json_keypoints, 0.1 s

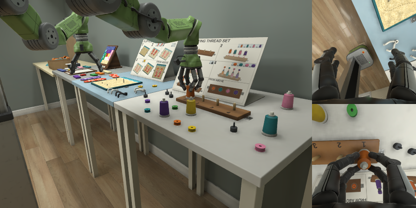R 603 -72 64, 0 0 -100, 4 100 0, 19, tips 19 -17 146, 18 18 146, -18 16 146, -18 -16 146. L 319 406 135, 0 0 -100, 86 -52 0, 126, tips 18 74 147, 18 -74 147, -18 -74 147, -18 74 147. Base. Camera -75 -685 297, 58 75 -32, 78 -63 -5
{"right": {"points": [603.1, -72.0, 184.4, 602.1, -91.9, 64.5, 603.8, -52.7, 64.4], "thumb": [18.8, -17.0, 146.2], "index": [18.4, 18.3, 146.2], "middle": [-18.4, 15.6, 145.6], "ring": [-18.4, -15.7, 145.9]}, "left": {"points": [319.4, 405.6, 255.4, 381.8, 367.9, 135.3, 256.7, 443.4, 135.5], "thumb": [18.4, 74.0, 146.6], "index": [18.4, -74.1, 146.5], "middle": [-18.4, -74.1, 146.5], "ring": [-18.4, 74.1, 146.5]}, "base": [0.0, 0.0, 0.000]}

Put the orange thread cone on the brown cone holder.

{"right": {"points": [601.7, -77.2, 205.6, 600.5, -103.6, 85.6, 602.9, -51.2, 85.6], "thumb": [18.0, -24.5, 146.2], "index": [18.4, 24.8, 146.2], "middle": [-18.4, 25.3, 145.6], "ring": [-18.4, -23.7, 145.9]}, "left": {"points": [319.3, 405.4, 255.5, 381.5, 367.8, 135.3, 256.4, 443.3, 135.8]}}
